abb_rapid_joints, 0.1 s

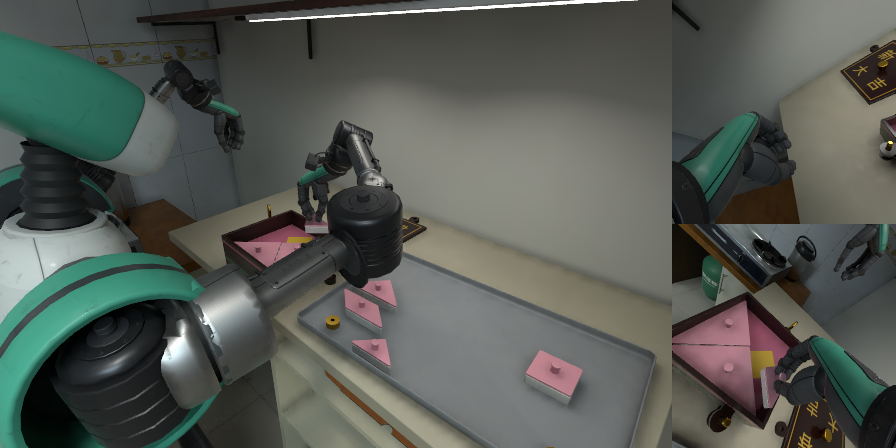R joints 108 8 -88 60 120 -70 -48, 550 111 133, 0 -1 -100, -12 99 -1, 5, tips 15 37 124, 23 57 125, 6 57 125, -10 42 57, -21 42 52. L joints 71 69 -21 99 65 -98 24, 529 430 245, 1 -1 -100, -98 -18 -1, 18, tips 15 -30 124, 21 -63 125, 4 -63 125, -12 -64 121, -28 -65 109. Torso joints 187. Base. Camera 37 -533 529, 59 66 -46, 73 -68 -3
T_ROB_R: MoveAbsJ [107.9,7.9,-87.9,60.4,120.5,-69.9,-47.6], vmax, fine, tool0;
T_ROB_R: g_MoveTo 5.5;
T_ROB_R: Set_thumb [15.1,36.9,124.2];
T_ROB_R: Set_index [23.4,57.5,125.0];
T_ROB_R: Set_middle [5.9,57.3,125.2];
T_ROB_R: Set_ring [-9.7,41.7,57.5];
T_ROB_R: Set_little [-21.5,41.6,52.2];
T_ROB_L: MoveAbsJ [71.0,68.8,-20.7,99.0,65.5,-97.9,23.6], vmax, fine, tool0;
T_ROB_L: g_MoveTo 18.2;
T_ROB_L: Set_thumb [15.2,-30.0,124.4];
T_ROB_L: Set_index [21.4,-63.1,125.3];
T_ROB_L: Set_middle [4.0,-63.3,125.2];
T_ROB_L: Set_ring [-12.2,-63.9,121.4];
T_ROB_L: Set_little [-27.6,-65.3,109.3];
Set_torso [186.6];
Set_base [0.0,0.0,0.0];

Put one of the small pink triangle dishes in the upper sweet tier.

T_ROB_R: MoveAbsJ [107.3,8.0,-87.5,59.9,120.8,-70.4,-49.2], vmax, fine, tool0;
T_ROB_R: g_MoveTo 0.0;
T_ROB_R: Set_thumb [16.1,44.1,122.1];
T_ROB_R: Set_index [22.6,53.7,123.7];
T_ROB_R: Set_middle [6.5,54.0,123.4];
T_ROB_R: Set_ring [-9.8,41.8,57.2];
T_ROB_R: Set_little [-20.7,40.7,52.8];
T_ROB_L: Set_thumb [15.0,-29.2,124.0];
T_ROB_L: Set_index [21.4,-62.9,125.2];
T_ROB_L: Set_ring [-12.1,-63.3,121.4];
T_ROB_L: Set_little [-27.6,-65.0,109.3];
